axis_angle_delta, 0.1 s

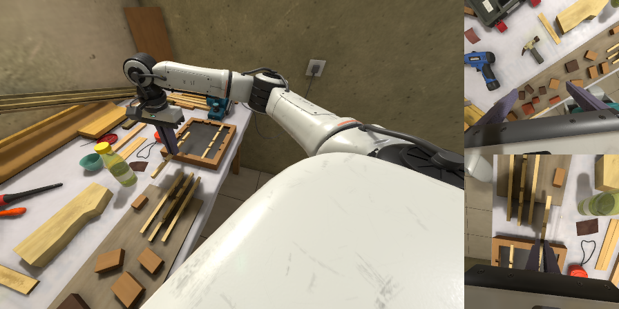R 545 -204 82, -1 0 -100, 90 44 -1, 9. L 330 330 226, 1 0 -100, 0 -100 0, 128. Base. Camera 125 -59 460, 48 -51 -71, -73 -68 0

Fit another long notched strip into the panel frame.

right position: 2.7 -4.5 0.0; rotation: -0.62 -0.78 -0.12 0.4; gripper: 0.0
left position: 0.0 0.0 0.0
